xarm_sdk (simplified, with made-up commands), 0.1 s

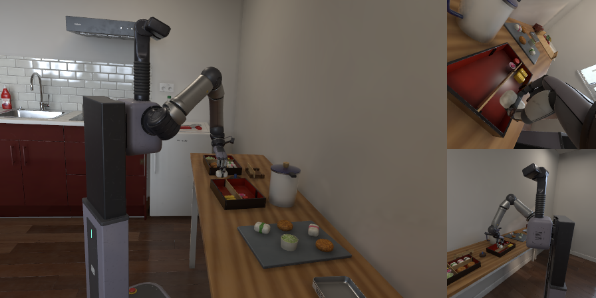R 390 -136 100, 0 0 -100, -39 -92 0, 17, tips 13 19 104, 13 60 105, 5 37 58, -8 35 51. Base. Camera -492 -1211 557, 61 75 -25, 78 -62 7
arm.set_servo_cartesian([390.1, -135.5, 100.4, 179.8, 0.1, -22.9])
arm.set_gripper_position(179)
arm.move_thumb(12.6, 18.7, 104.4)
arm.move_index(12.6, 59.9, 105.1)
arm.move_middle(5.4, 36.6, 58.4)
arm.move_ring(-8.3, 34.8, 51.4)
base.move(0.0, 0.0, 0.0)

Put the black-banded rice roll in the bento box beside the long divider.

arm.set_servo_cartesian([388.8, -138.5, 100.7, 180.0, 0.1, -22.9])
arm.set_gripper_position(22)
arm.move_thumb(11.6, 21.7, 104.4)
arm.move_index(12.9, 56.7, 104.6)
arm.move_middle(5.3, 36.6, 59.1)
arm.move_ring(-8.3, 34.8, 51.3)
base.move(-0.7, -1.1, -0.1)
